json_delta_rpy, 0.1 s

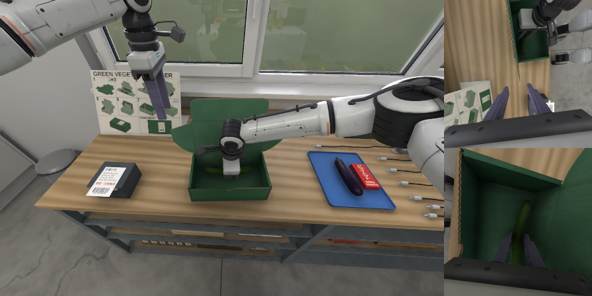R 532 -25 31, 28 1 -96, 96 2 28, 31. L 584 177 273, 0 0 -100, -100 -2 0, 50. Base. Head 0 45. Camera 151 0 541, 71 0 -71, 0 -100 0

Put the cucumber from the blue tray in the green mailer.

{"right": {"position": {"x": 0.0, "y": 0.7, "z": 0.5}, "rotation": {"roll": 0.0, "pitch": 0.2, "yaw": 0.0}, "grip": 0.33}}
